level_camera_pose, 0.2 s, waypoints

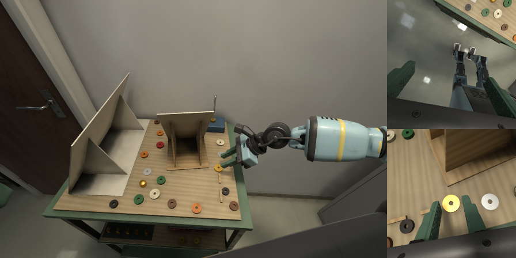R 118 496 360, -65 76 10, 14 -2 99, 34. L -276 172 66, 0 100 0, 98 0 21, 110. Base. Head -12 43. Camera 561, 0 68 73, 100 0 0
R529624340435576510514498599034 L431543266500600500598500521110 B500500500 E500500

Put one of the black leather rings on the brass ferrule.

R528627316437577498494498600034
